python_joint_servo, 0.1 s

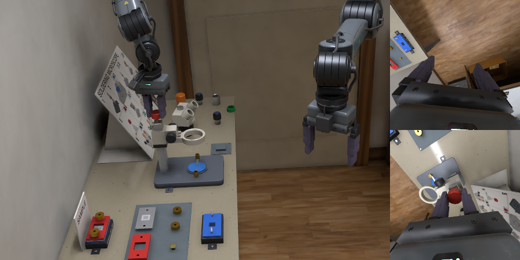R joints 66 39 -115 88 -49 -17 -62, 401 -247 231, 0 0 -100, 33 -95 0, 32. L joints 10 3 12 88 9 -98 -21, 479 360 314, 0 0 -100, 0 100 0, 94. Torso joints 747. Base. Camera 1498 827 1027, -66 -56 -49, -60 79 -10
right.servo_j([1.153, 0.674, -2.014, 1.535, -0.850, -0.300, -1.079])
right.gripper.move(0.032)
left.servo_j([0.174, 0.060, 0.203, 1.530, 0.159, -1.715, -0.368])
left.gripper.move(0.094)
torso.move(0.747)
base.move(0.000, 0.000, 0.000)

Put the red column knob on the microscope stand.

right.servo_j([1.144, 0.667, -2.016, 1.519, -0.839, -0.299, -1.086])
right.gripper.move(0.001)
base.move(0.000, 0.000, 0.001)
